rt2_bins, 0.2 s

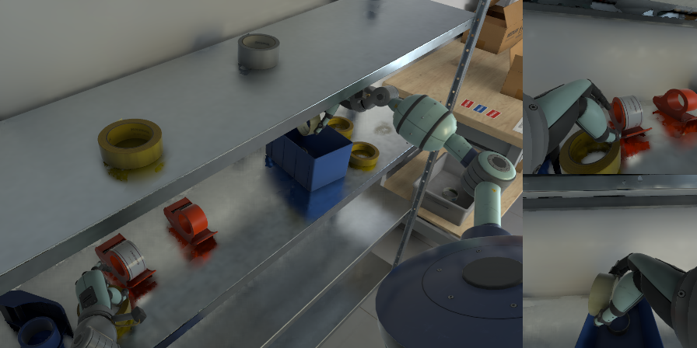R 669 -490 193, 39 52 -76, 91 -31 26, 79, tips 15 -2 125, 23 91 126, 6 92 126, -10 43 56. L 645 175 73, 39 -60 -70, -88 -1 -48, 29, tips 15 -16 125, 15 -77 126, 6 -44 74, -10 -40 66. Camera 3 425 887, 53 -57 -63, -72 -70 3

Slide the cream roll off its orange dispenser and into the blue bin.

0 128 128 126 127 129 128 84 128 128 128 128 128 128 128 128 128 128 128 128 128 127 126 128 128 128 177 128 128 128 128 128 128 128 128 128 128 128 128
